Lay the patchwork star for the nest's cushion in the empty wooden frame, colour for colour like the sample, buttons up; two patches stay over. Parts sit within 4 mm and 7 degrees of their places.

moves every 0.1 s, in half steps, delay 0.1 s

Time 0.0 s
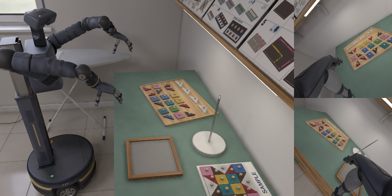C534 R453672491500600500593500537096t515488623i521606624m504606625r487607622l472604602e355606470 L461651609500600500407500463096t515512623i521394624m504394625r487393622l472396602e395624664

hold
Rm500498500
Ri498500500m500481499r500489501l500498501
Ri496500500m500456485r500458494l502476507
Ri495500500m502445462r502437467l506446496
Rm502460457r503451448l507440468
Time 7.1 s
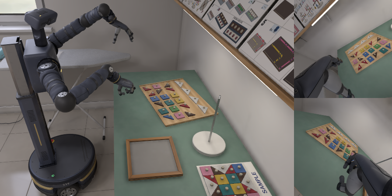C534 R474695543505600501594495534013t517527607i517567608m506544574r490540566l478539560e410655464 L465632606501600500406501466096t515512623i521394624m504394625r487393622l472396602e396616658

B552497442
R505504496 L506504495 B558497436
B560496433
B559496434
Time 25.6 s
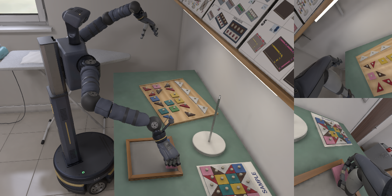C534 R534724435503600497568496427003t518533606i518557608m507545563r490542556l478542551e438656468 L506633636500600500413500450096t515512623i521394624m504394625r487393622l472396602e431616676

hold
hold
R499502498500494500500
R499504498500488500500
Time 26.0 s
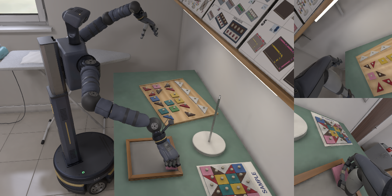C534 R534725435503600497568496427003t518533606i518557608m507545563r490542556l478542551e438656468 L506633636500600500413500450096t515512623i521394624m504394625r487393622l472396602e431616676

R499506498
R500510500500496500500
R500512503
R498510501
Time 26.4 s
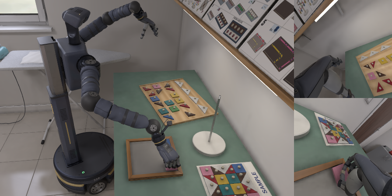C534 R533726435503600497572496431003t518533606i518557608m507545563r490542556l478542551e438656468 L506633636500600500413500450096t515512623i521394624m504394625r487393622l472396602e431616676

R502506499
R505504496
R505502496
R505502496
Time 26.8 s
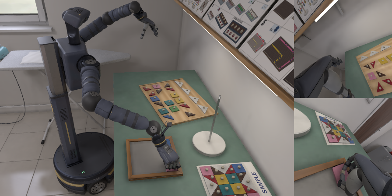C534 R534728435503600497573496431003t518533606i518557608m507545563r490542556l478542551e439656468 L506633636500600500413500450096t515512623i521394624m504394625r487393622l472396602e431616676

hold
hold
hold
Rt500502499i501496498
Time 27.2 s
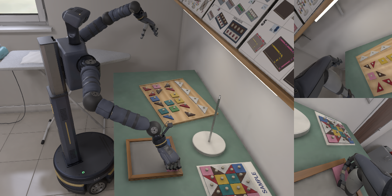C534 R534728434503600497573496431003t518533606i518557608m507545563r490542556l478542551e440656468 L506633636500600500413500450096t515512623i521394624m504394625r487393622l472396602e431616676

R500498500t500501500i500499500
R500496500t500498500i500501500
R500496500t500497500i500503500
R500490500t500496499i500504499
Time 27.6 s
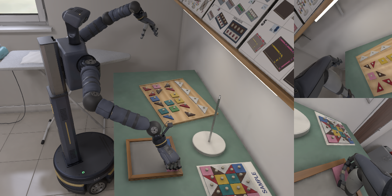C534 R534728434503600497573496431004t518532607i518558609m507545563r490542556l478542551e440656468 L506633636500600500413500450096t515512623i521394624m504394625r487393622l472396602e431616676

R498482501t500494500i499508499m500499503r500499502l500499501
R498476507t500497500m500499507r500497503l500498505
R498474515i499504500m500498507r500499506l500499503
R496480538500492500500m500500506r500500504l501498503
